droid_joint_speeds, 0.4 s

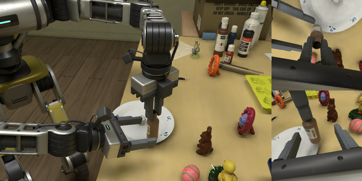R joints 70 4 -89 62 -37 18 -75, 536 207 90, 21 94 -26, 97 -22 0, 75. L joints 87 39 -78 77 86 -100 37, 531 241 132, 0 0 -100, 1 100 0, 18. Torso joints 308. Camera 879 -76 541, -65 48 -59, 60 80 0

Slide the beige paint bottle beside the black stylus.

[0.18, 0.71, -0.10, 0.81, -0.01, -0.08, 0.20, 0.32, -0.04, 0.52, 0.02, 0.38, 0.06, 0.01, -0.14, 1.00, 0.004]
